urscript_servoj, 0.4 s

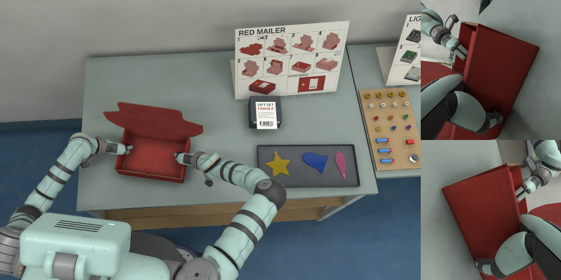R joints 76 45 -107 90 0 0 41, 502 -72 21, 46 11 -88, -10 99 8, 19, tips 13 24 104, 18 55 105, 4 54 105. L joints 19 27 -16 96 78 -72 -60, 490 165 25, 47 -3 -88, -3 100 -5, 4, tips 13 -33 103, 19 -49 104, 4 -50 104. Torso joints 254. Base. Camera 66 -250 1395, 35 7 -93, 20 -98 1
servoj([1.3346, 0.7932, -1.8601, 1.5629, -0.0023, 0.0006, 0.7107]) # right
rq_move(196) # right
set_thumb([0.013, 0.024, 0.104]) # right
set_index([0.018, 0.055, 0.105]) # right
set_middle([0.004, 0.054, 0.105]) # right
servoj([0.3320, 0.4730, -0.2740, 1.6781, 1.3682, -1.2566, -1.0439]) # left
rq_move(243) # left
set_thumb([0.013, -0.033, 0.103]) # left
set_index([0.019, -0.049, 0.104]) # left
set_middle([0.004, -0.050, 0.104]) # left
set_torso([0.254])
set_base([0.000, 0.000, 0.0000])

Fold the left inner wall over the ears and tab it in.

servoj([1.3213, 0.7879, -1.8501, 1.5519, -0.0096, -0.0014, 0.7032]) # right
rq_move(197) # right
set_index([0.017, 0.055, 0.105]) # right
set_middle([0.004, 0.055, 0.105]) # right
servoj([0.3278, 0.4620, -0.2673, 1.6283, 1.4186, -1.2232, -1.1371]) # left
rq_move(255) # left
set_thumb([0.015, -0.039, 0.102]) # left
set_index([0.017, -0.048, 0.104]) # left
set_middle([0.004, -0.048, 0.103]) # left
set_base([0.000, 0.000, -0.0002])
